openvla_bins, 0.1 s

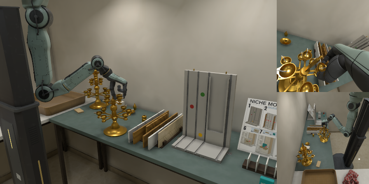R -118 28 1381, 3 96 29, 94 -12 31, 20, tips 20 29 149, 20 82 150, 8 53 76, -13 51 68. Base. Camera 1484, -3 -96 -29

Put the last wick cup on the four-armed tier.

128 130 129 128 128 128 10 128 128 128 128 128 128 128 128 128 128 128 128 128 128 128
